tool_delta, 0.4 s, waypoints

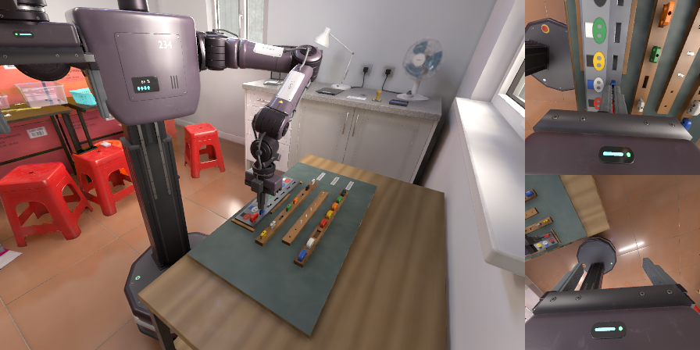R -307 113 353, 0 100 0, -75 0 -66, 110. L 15 480 621, 0 100 0, 83 0 -56, 3. Base. Camera 536, 2 50 86, 100 -3 0

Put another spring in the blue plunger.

R500500500 L500500500499499499510 B500501500
